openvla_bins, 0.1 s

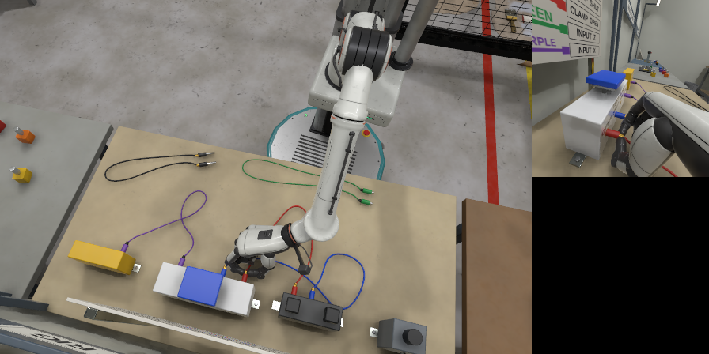R -61 284 1002, -26 76 60, -95 -30 -4, 0, tips 23 55 152, 26 78 155, 9 63 89, -14 59 80, -31 59 73. Base. Camera 1875, -1 -43 -90

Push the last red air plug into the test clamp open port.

129 124 131 128 128 128 0 127 119 132 126 137 132 128 127 130 128 127 130 129 127 130 128 128 128
